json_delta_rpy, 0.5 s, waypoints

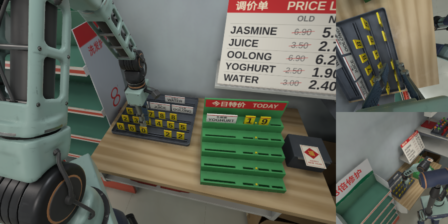R 335 304 109, 1 0 -100, -72 -69 -1, 26. Base. Camera 155 -230 658, 36 64 -68, 85 -53 -5

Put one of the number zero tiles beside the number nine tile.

{"arm": {"position": {"x": -9.9, "y": 14.3, "z": -19.9}, "rotation": {"roll": 0.5, "pitch": 0.5, "yaw": -0.5}}}
